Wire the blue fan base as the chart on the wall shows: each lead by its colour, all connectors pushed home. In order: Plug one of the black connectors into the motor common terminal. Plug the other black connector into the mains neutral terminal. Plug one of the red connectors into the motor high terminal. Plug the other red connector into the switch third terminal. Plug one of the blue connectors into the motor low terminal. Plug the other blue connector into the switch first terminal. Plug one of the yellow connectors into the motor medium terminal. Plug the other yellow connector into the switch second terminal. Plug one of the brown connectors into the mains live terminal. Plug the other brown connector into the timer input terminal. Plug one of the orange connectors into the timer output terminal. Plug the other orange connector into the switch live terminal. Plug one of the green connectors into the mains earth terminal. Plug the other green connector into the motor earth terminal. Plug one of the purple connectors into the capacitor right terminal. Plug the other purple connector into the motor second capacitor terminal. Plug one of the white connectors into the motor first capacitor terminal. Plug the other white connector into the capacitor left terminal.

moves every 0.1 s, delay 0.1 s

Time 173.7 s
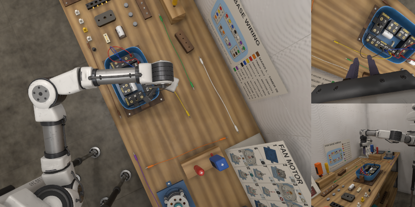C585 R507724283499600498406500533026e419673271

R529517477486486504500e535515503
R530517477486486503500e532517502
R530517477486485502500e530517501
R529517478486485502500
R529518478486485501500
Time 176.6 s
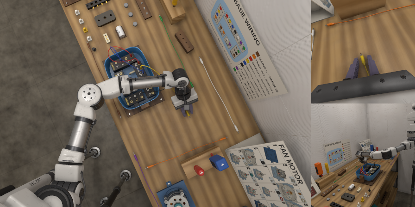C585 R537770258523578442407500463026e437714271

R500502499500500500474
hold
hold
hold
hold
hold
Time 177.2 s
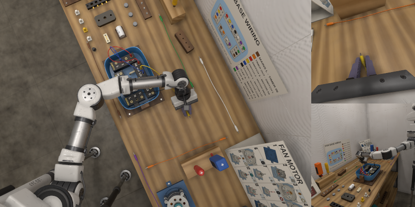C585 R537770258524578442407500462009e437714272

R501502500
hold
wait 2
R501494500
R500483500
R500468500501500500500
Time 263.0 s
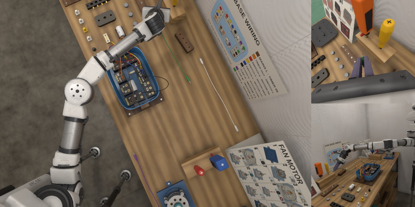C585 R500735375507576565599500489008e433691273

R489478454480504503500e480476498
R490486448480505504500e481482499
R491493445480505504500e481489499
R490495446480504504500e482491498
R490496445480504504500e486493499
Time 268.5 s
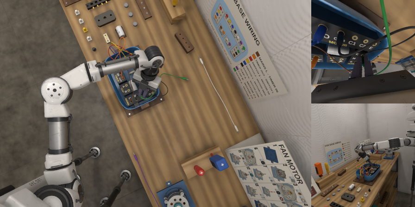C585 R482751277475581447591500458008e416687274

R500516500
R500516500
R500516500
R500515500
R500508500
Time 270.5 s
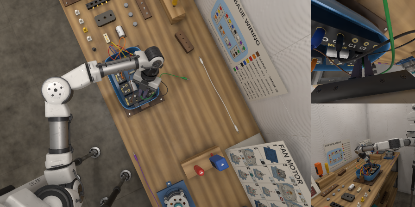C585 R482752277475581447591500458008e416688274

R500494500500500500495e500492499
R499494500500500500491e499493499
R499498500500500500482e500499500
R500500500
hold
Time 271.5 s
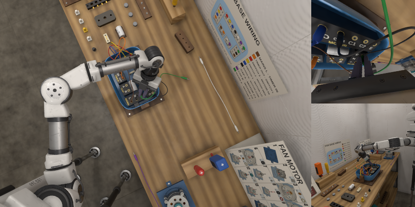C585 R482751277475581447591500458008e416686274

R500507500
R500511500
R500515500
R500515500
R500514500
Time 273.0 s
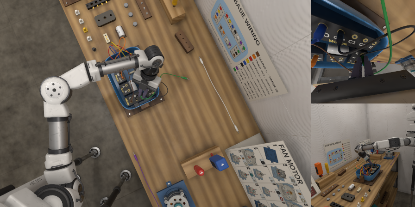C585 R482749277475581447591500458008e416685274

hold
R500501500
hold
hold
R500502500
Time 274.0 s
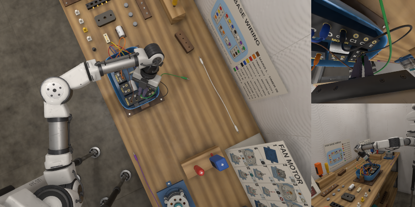C585 R482748279475581446591499458008e416686274

R500501517
R500501518
R499501515
R499501510
R500501505
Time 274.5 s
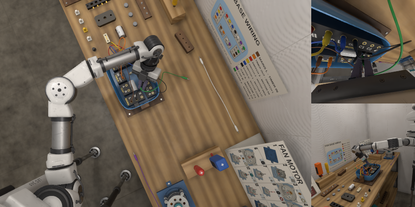C585 R482748287475581446591500458008e420687274

R500500501e503496500
R500496495
R500493490
R501493483
R501496479
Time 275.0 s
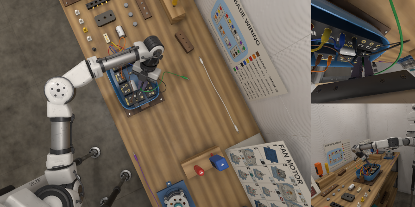C585 R482747285475581447591500458008e419686274

R501498480
R500499485
R500500492
R500500497
hold
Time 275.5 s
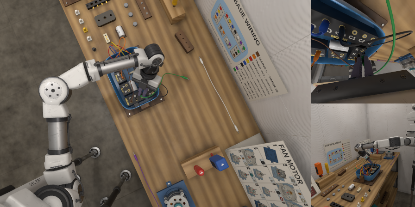C585 R482746277475581447591500458008e415685274

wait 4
R500502500
R500503501
R500505501e501500500
R500506501e501500500
R500507500e501500500
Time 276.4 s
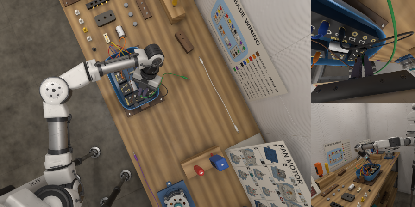C585 R482747278475581446591500458008e416685274

R500508500
hold
hold
hold
R500507500
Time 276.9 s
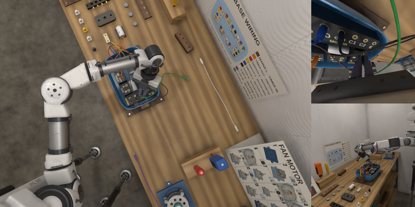C585 R482750278475581446591500458008e416686274

R500513500
R500516500
R500516500
R500515500
R500514500
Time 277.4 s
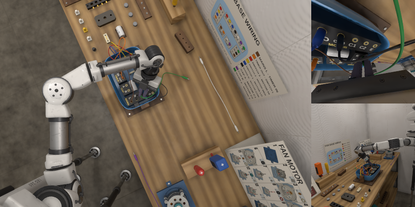C585 R482752277475580445591499458008e417688274

R500507500
R500500500
R500499501e496494499
hold
hold
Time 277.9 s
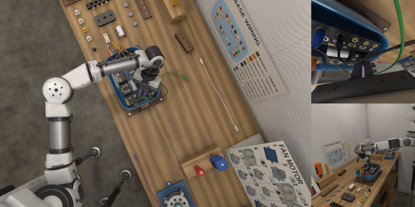C585 R482752277475580446591500458008e416688274

R500500500500500500510
R500500500500500500508
R500501500
hold
hold
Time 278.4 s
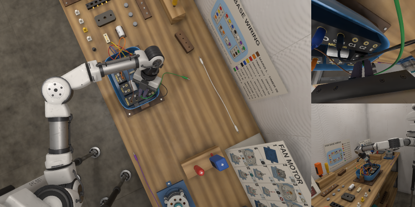C585 R482752277475581446591500458013e416687274

hold
hold
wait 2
R502494504
R504488508
R507480511502502499500
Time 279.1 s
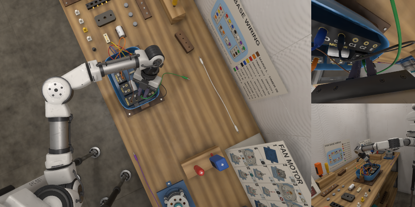C585 R483750279475581446591500458016e417687274

R509474512505504497500e508482498
R510469512510507495500
R511469509513509493520
R511469507515510491500
R512469507515511491500e493473493
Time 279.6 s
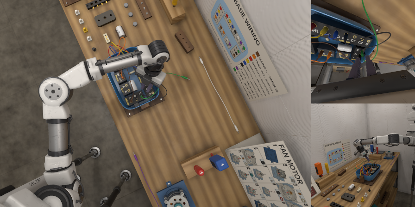C585 R487737284477589461586500448016e419679273

R514470507514511490500e495474493
R519474507513511490500
R524482510513510489500
R528492512513510488500
R530502512513511488500e502500500
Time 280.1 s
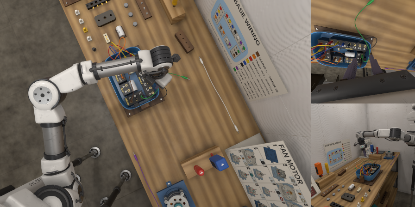C585 R496725288489599487575500433036e417668270

R529510511512511488500e501504501
R528515511512510487500e498507502
R526518512511510486500
R526519511511511486500
R526519510510511486500
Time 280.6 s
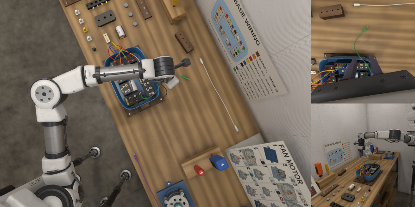C585 R510731294510599508561500421036e417671271

R526519510510510485500
R525520511509510485500e491521504
R523521511509510484500e491524504
R523522510508511484500e489526503
R521525508507511484500
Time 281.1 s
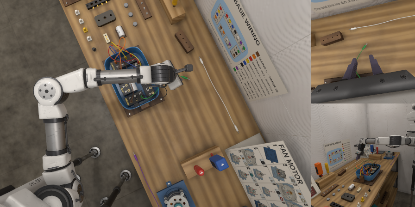C585 R524742299540590519543500410036e413684273

R519527508507510484500
R515530506506510484500
R512531505505510485500
R508532504504507489500
R505532502503504493500
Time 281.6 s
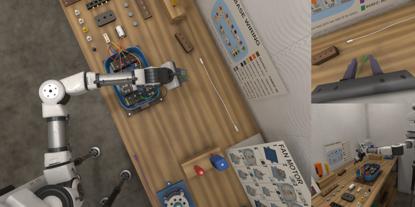C585 R532757302564575518527500404036e407703273

R503526500501502496500
R502518500e501509499
R501509501e502502500
hold
hold
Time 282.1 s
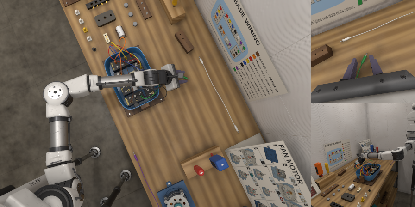C585 R533765302567572517525500403036e407709273

hold
hold
hold
hold
R502506500
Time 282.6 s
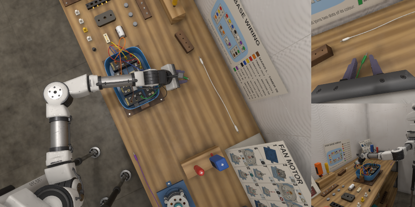C585 R533765302567572517525499403036e408709273

R504511501501500499500
R505514501
R504511501501500499500
R503508501
R502506501
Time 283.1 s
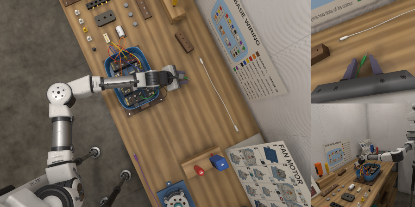C585 R535770303568571518525500403036e409712272

hold
R501503500500500500464
hold
hold
hold
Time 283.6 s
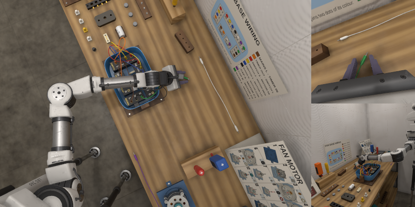C585 R535770303569570518525500403034e409713272

hold
hold
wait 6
R501502500500500500510
R501501500500500500506
R503501501
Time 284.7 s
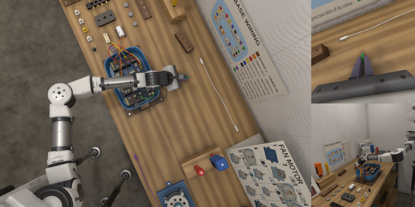C585 R535770303569570518525501403008e409713272

R505501501
R505502501
R503503500
hold
R501503500500500500485
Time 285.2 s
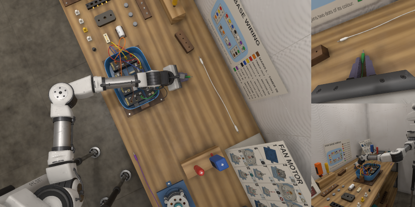C585 R536770303569570518525500403014e410713272

hold
hold
hold
hold
hold
R500495500
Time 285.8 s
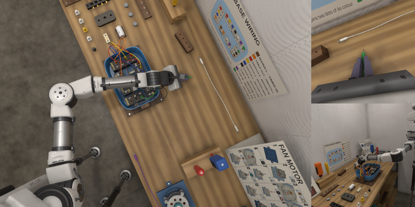C585 R536770303569570518525500403008e410713272

R500486500
R499476500499497503500
R497473498498494507500
R495472497497491511500
R492474495495489514500e515463504
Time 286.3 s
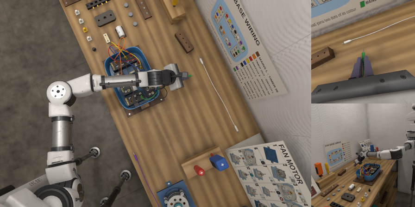C585 R536761303563575520530501405008e411707273

R489476494494488515500
R487477493493488515500
R485479492492487514500
R484480491492487514500
R483481491492487514500e514475498
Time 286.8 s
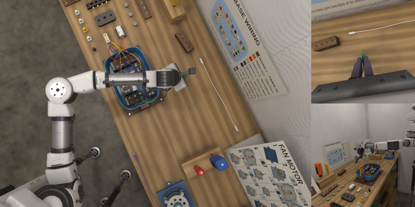C585 R529750299538590522550500413008e418691274

R482481491491488514500e513475497
R481482491490488513500
R481483490489488513500
R482483490489487512500
R482482491488487512500
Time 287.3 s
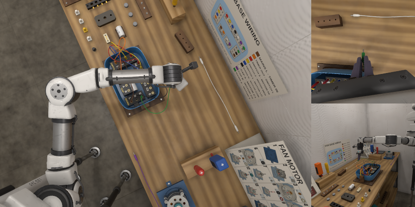C585 R520740295513598512567500426008e424680273

R482482491488488511500
R482483491487488511500e508490497
R481483491487488510500e506492498
R481483491487487510500e504493498
R481483490486487509500e502496499
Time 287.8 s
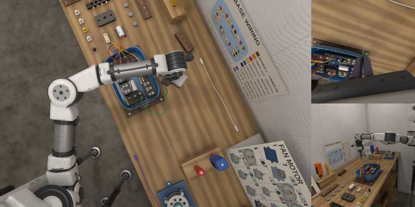C585 R510730290493599489583500445008e428675272

R481483490486488508500
R480484490486488508500
R479487490485488507500
R479494490485487507500
R479503490484487506500e486510502
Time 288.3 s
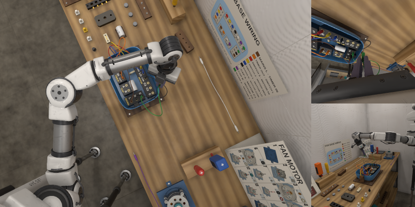C585 R500723284486592463593500464008e426676272

R483514492484488505500
R489522495484488504500
R495527498484488504500
R498528499485488503500e499527503
R499528499488490502500e499523502
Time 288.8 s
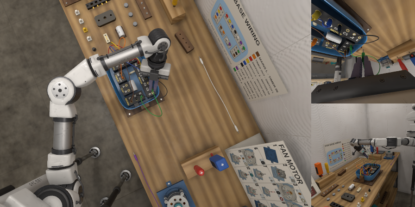C585 R495732282489578439599500483008e423685274

R499527500492493501500
R500523500
R500517500499499500500
R500509500
R500503500
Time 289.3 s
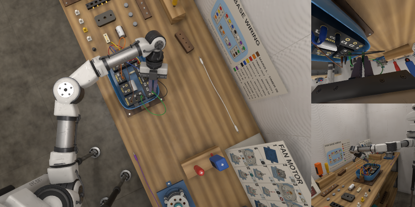C585 R495743282494572430600500491008e423694274

hold
hold
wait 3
R496502501
R493503501
R494505501
